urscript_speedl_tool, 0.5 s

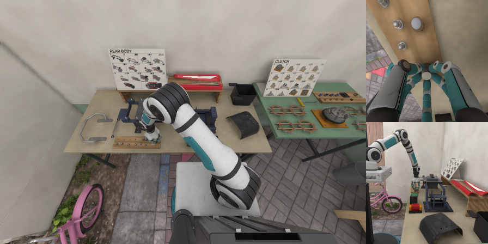R -213 864 398, 0 100 0, 95 0 31, 26, tips 0 -22 146, 19 -6 146, 12 16 147, -13 17 147, -20 -6 147. Base. Head 0 57. Camera 906, 0 84 54, 100 0 0

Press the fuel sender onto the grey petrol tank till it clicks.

speedl(in_tool([0.000, 0.000, 0.000, 0.00, 0.00, 0.00]), a=5)
rq_move(249)
set_thumb([0.000, 0.012, 0.000])
set_index([-0.007, 0.002, 0.000])
set_middle([-0.003, -0.004, 0.000])
set_ring([0.005, -0.007, -0.001])
set_little([0.005, 0.001, -0.002])
set_base([0.000, 0.000, 0.000])
set_head([0.00, 0.00])
